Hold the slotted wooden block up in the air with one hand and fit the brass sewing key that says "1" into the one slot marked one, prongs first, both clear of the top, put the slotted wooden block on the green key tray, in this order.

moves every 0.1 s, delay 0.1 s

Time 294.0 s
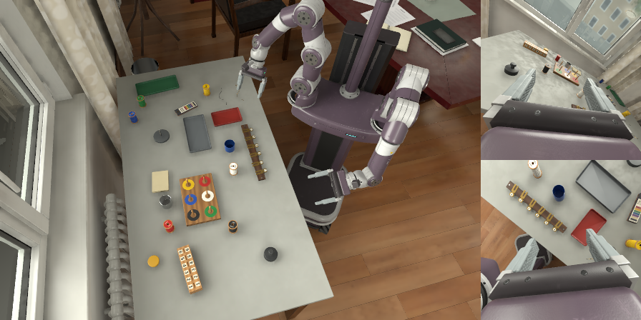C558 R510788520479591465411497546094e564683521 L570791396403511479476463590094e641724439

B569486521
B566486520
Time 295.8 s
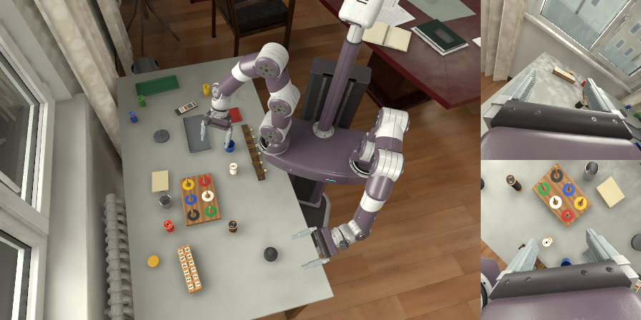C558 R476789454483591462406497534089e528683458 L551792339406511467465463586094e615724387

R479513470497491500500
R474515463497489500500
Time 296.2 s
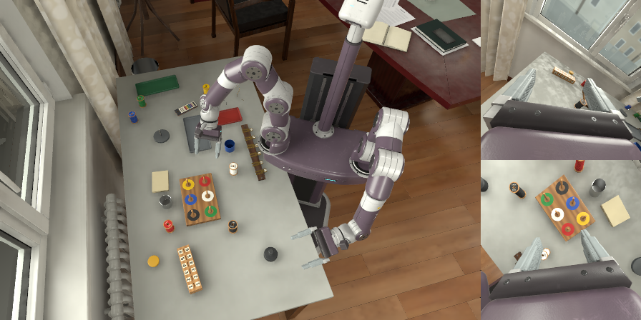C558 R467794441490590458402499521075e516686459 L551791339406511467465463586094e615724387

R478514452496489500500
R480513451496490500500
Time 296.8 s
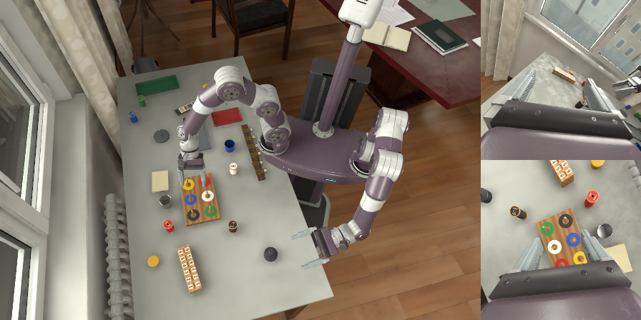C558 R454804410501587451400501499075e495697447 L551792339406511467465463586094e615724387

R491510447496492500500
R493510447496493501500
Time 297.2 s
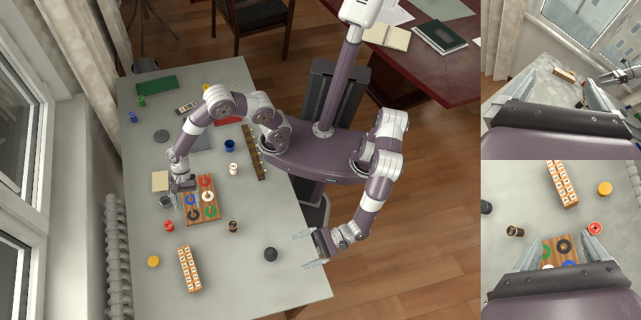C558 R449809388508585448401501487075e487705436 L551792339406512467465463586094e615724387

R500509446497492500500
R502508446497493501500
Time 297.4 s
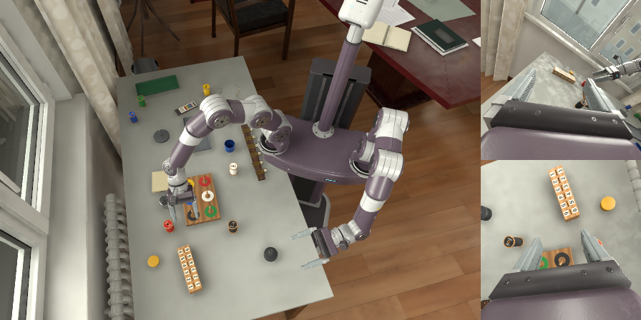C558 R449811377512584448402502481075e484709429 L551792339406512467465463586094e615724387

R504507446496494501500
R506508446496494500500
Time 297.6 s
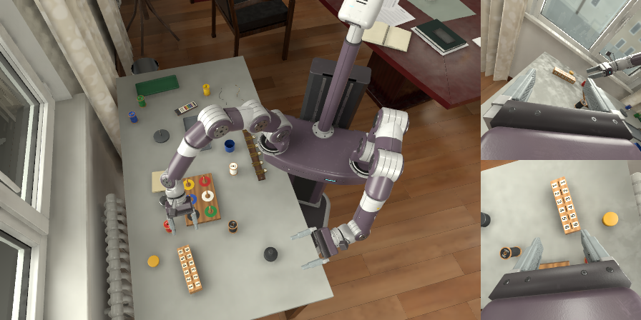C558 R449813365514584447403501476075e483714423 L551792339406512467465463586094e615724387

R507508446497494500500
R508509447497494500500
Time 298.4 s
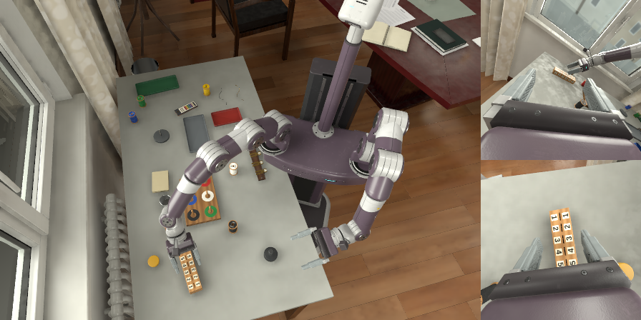C558 R452829337521581445407501464075e480737405 L551792339406512467465463586094e615724387

hold
R500499501
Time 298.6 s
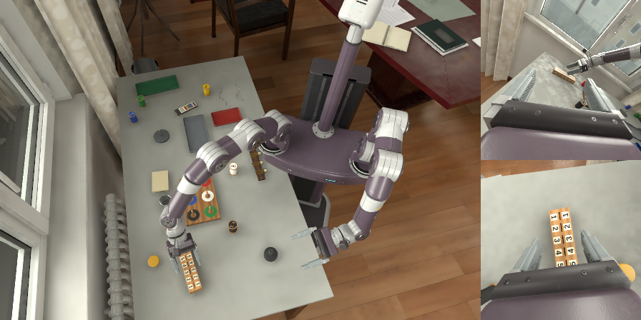C558 R452829337521581445407500464075e480737404 L551792339406511467465463586094e615724387

R500500501500500500495
R499506503
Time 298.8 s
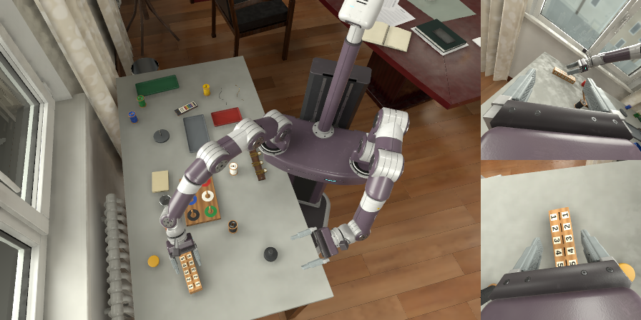C558 R452829337521581445407500464075e480737404 L551792339406511467465463586094e615724387

R499512505500501500500
R499516504
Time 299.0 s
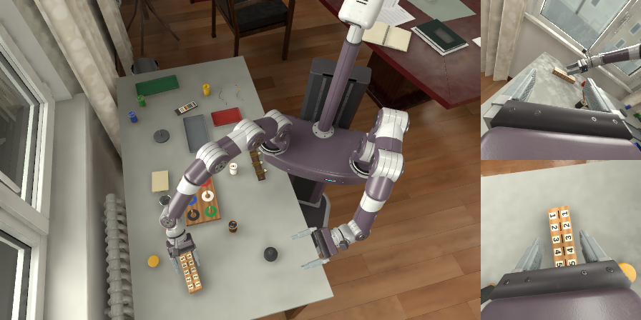C558 R452831338521581445407500465070e480738404 L551792339406511467465463586094e615724387

R500516502
R501515501
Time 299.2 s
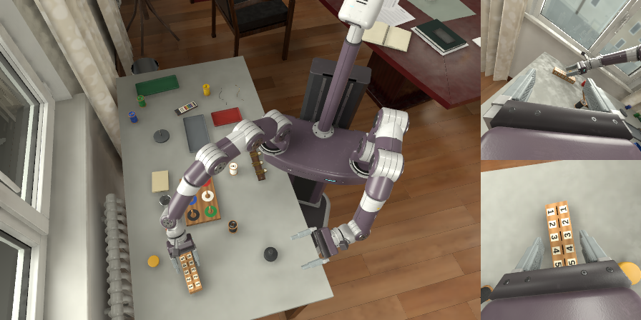C558 R451835338521581445406500465070e479741404 L551792339406511467465463586094e615724387

R501511501
R502506501
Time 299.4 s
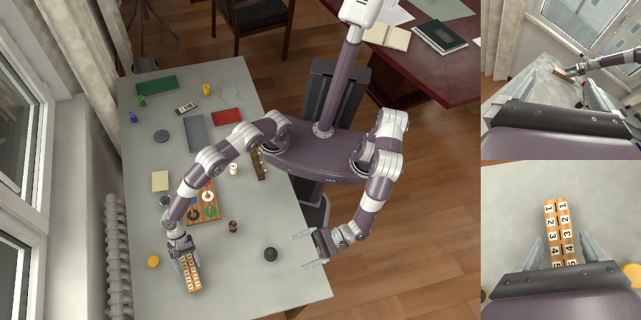C558 R451838338521581445406500465070e479744404 L551792339406511467465463586094e615724387

R501502500
hold
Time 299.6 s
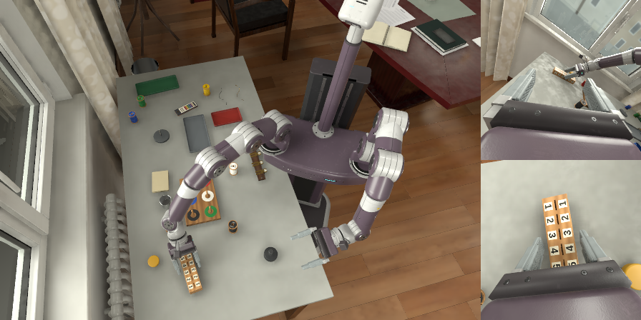C558 R451839338521581445406500465070e478745404 L551792339406511467465463586094e615724387

hold
hold
R501499501500500500460
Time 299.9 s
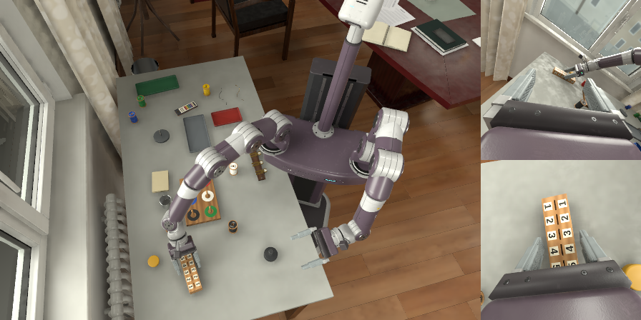C558 R451839338521581445406500465070e478745404 L551792339406511467465463586094e615724387

R501499501500500500460
R501498501500500500460
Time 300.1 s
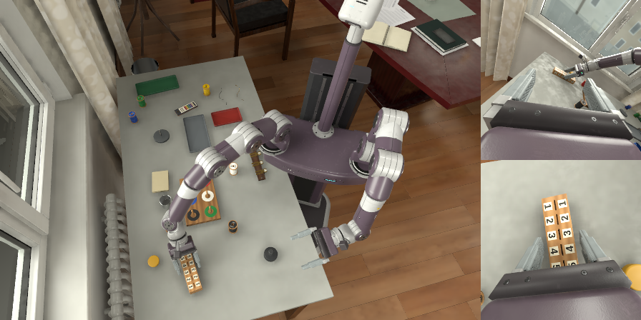C558 R451839338521581445406500465055e478745404 L551792339406511467465463586094e615724387

R501498501500500500490
R501494501500500500490
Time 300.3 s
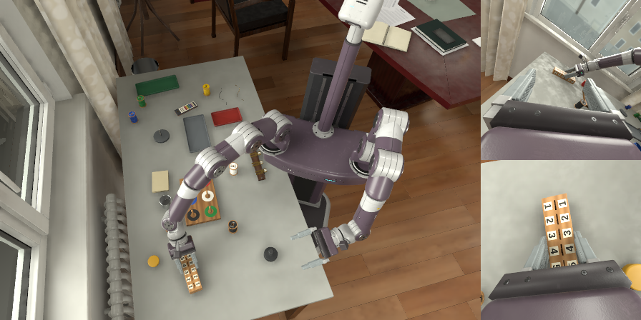C558 R451839338521581445406500465049e478745404 L551792339406511467465463586094e615724387

R501486501500500501490
R501474500
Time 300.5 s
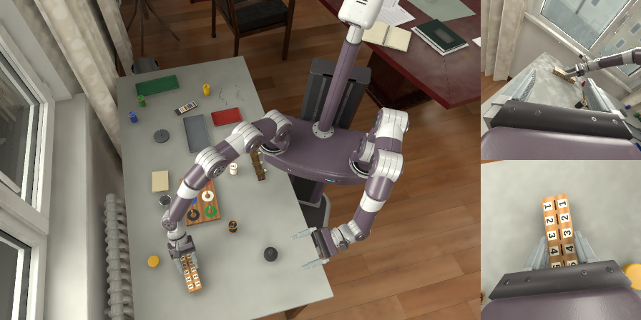C558 R451838338521581445406501465049e478745404 L551792339406511467465463586094e615724387

R502464500
R502458501
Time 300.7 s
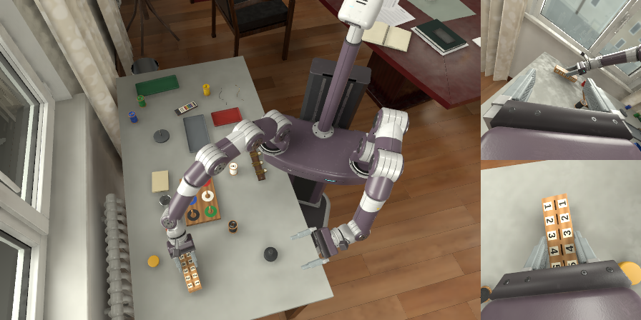C558 R451833338520581445406500465049e479741404 L551792339406511467465463586094e615724387

R502455501
R501458501
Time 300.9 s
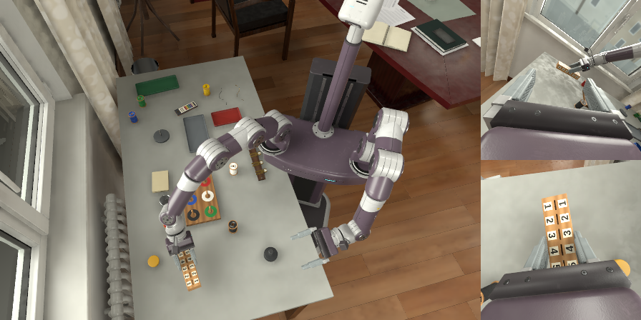C558 R452824338520581445406499466049e481735405 L551792339406511467466463586094e615724387

R501467501
R501479501
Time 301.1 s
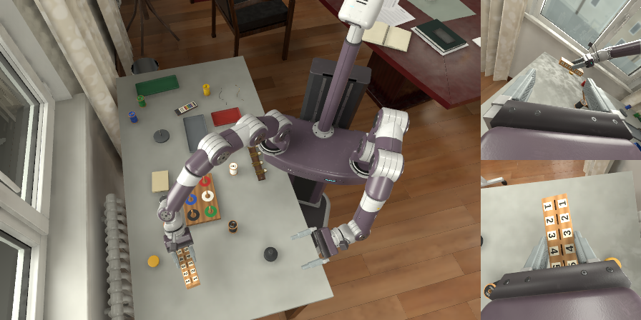C558 R451816338520581445406500465049e482729407 L551792339406511467466463586094e615724387

R501489500
hold
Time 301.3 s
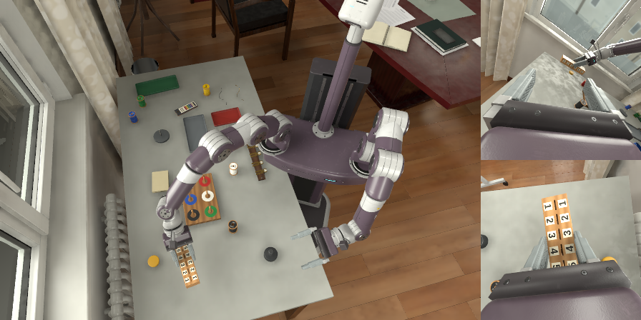C558 R451813338520581445406500465049e483726408 L551792339406511467465463586094e615724387

hold
hold
hold
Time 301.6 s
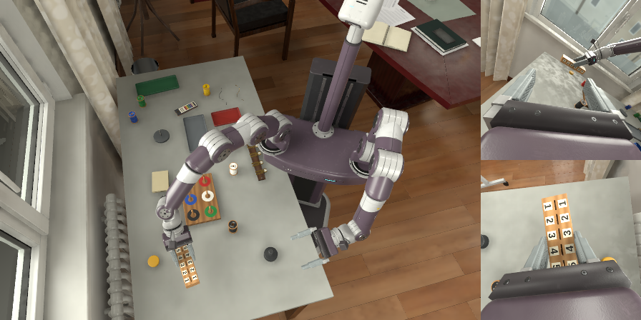C558 R451813338520581445406500465049e483726408 L551792339406511467465463586094e615724387

hold
R502497502
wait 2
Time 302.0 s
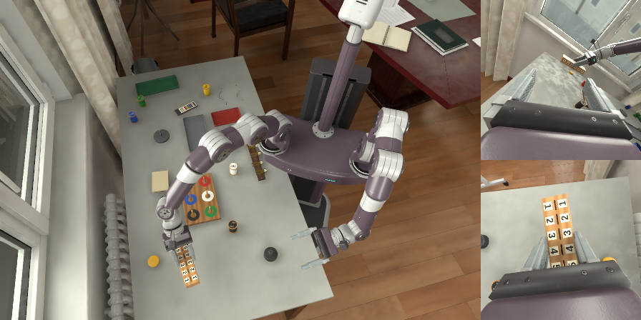C558 R451813338520581445406500465049e483726408 L551792339406511467465463586094e615724387

R502498501
hold
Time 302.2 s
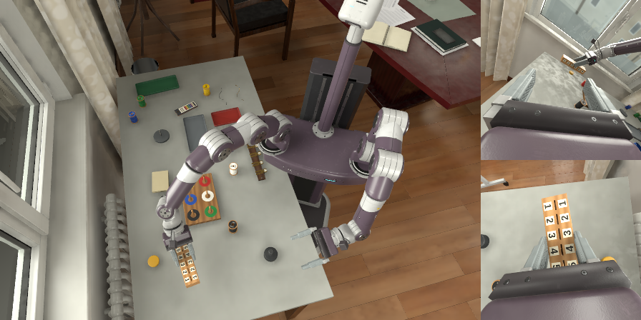C558 R452812338520581445406500465049e483726408 L551792339406511467465463586094e615724387

hold
B497498499
B491495497
B483492494
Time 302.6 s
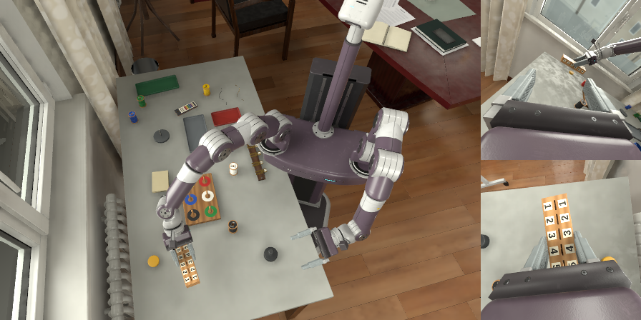C558 R452812339520581445406500465049e483726408 L551792339406511467466463586094e615724388

B476489491
B469485489
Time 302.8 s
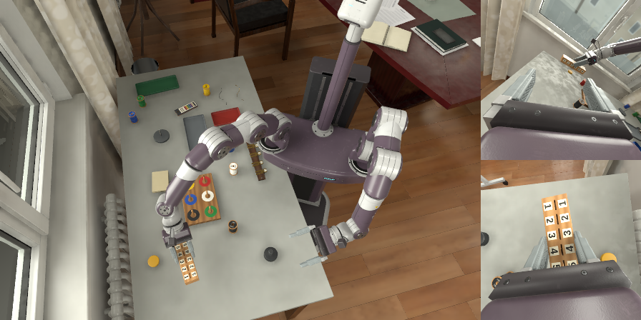C558 R450813343520581445406500466049e482725413 L549792342406512468466463586094e614724391

B463482486
B457479484
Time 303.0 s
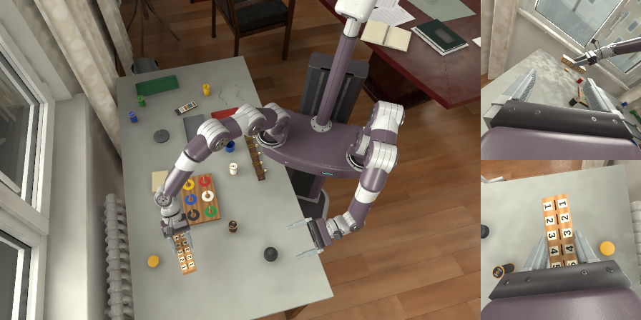C558 R447812352519581445405500468049e481725421 L547792350405511470468463587094e612724397

B452477482
B447475481
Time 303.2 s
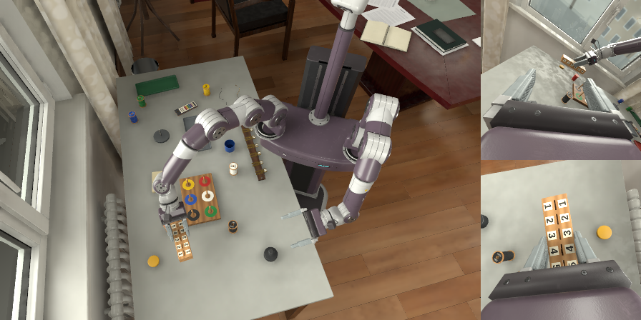C558 R443812365517581444405500470049e478725433 L543792360405511472470463588094e609724406

B442473479
B439471478
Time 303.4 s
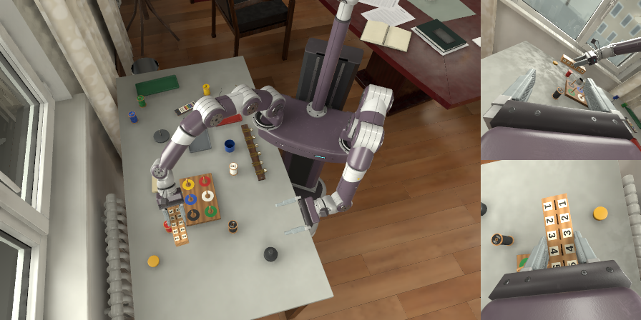C558 R439812381516581444404500472049e476725448 L538792373404511474472463588094e606724417

B436470476
B434469476
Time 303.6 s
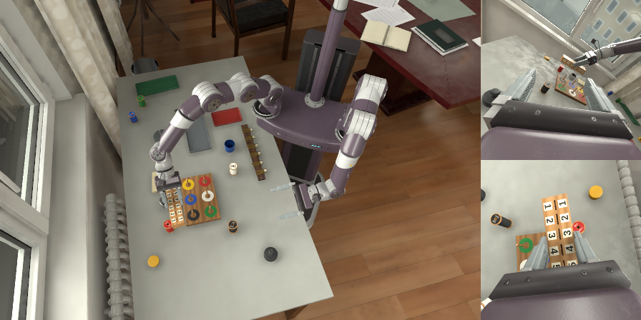C558 R435812399514581443403500475049e473725465 L533792389403511478475463589094e602724431

B433469475
B432468475
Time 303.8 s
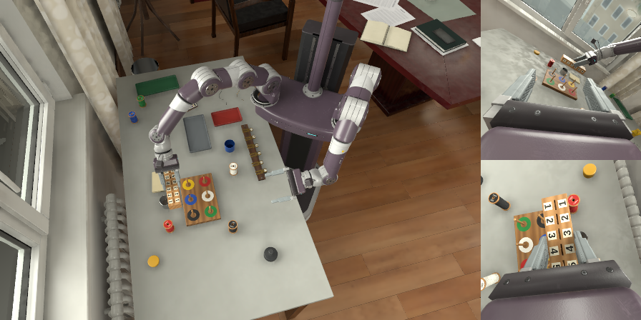C558 R430812420512581443402500479049e471725484 L529792406403511481478463590094e599724445

B432468475
B433469476
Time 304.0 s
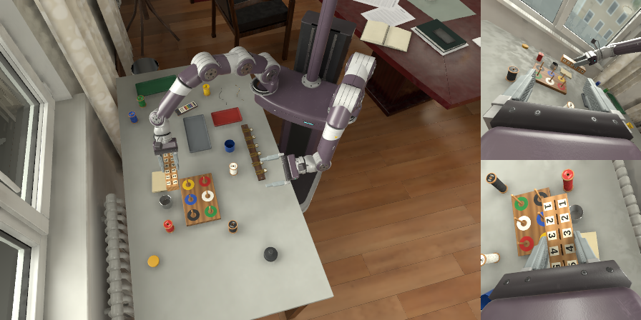C558 R427812441510581442402500482049e470725504 L524792423402511485481463591094e596724460

B435470476
B438470477
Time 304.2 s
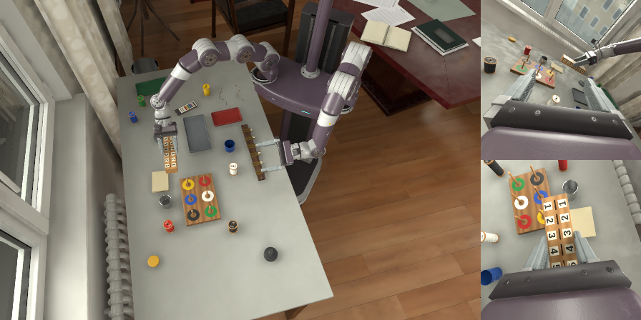C558 R424812462508581442401500486049e470725523 L521792441401511488485463592094e594724475

B441472478
B445474480
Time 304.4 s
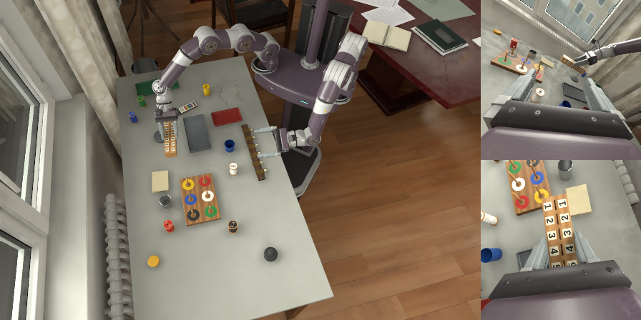C558 R422812482506581442401500489049e470726541 L518791458401511491488463592094e592724489

B450476482
B455478484
